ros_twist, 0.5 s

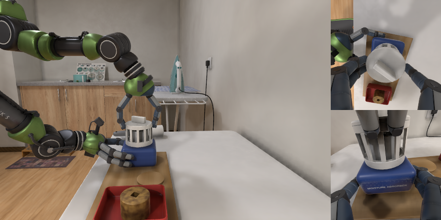R 506 -32 781, 93 -24 -30, -25 -97 0, 99, tips 0 -57 146, 12 59 147, -12 59 147. L 537 -41 875, -4 0 -100, 99 -16 -4, 76, tips 0 47 145, 12 -47 146, -12 -47 147. Base. Camera 428 -627 1028, 31 93 -19, 95 -32 0

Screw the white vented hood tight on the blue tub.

right_twist: {linear: {x: 0.000, y: 0.000, z: 0.000}, angular: {x: 0.00, y: 0.00, z: 0.00}}
right_gripper: {position: 0.084}
right_thumb: {thumb_x: 0.000, thumb_y: 0.000, thumb_z: 0.000}
right_index: {index_x: 0.000, index_y: 0.000, index_z: 0.000}
right_middle: {middle_x: 0.000, middle_y: 0.000, middle_z: 0.000}
left_twist: {linear: {x: -0.001, y: 0.001, z: 0.000}, angular: {x: 0.01, y: -0.01, z: 1.10}}
left_gripper: {position: 0.089}
left_thumb: {thumb_x: 0.000, thumb_y: 0.029, thumb_z: 0.000}
left_index: {index_x: 0.000, index_y: -0.022, index_z: 0.000}
left_middle: {middle_x: 0.000, middle_y: -0.024, middle_z: 0.000}
cmd_vel: {linear: {x: 0.000, y: 0.000}, angular: {z: 0.000}}
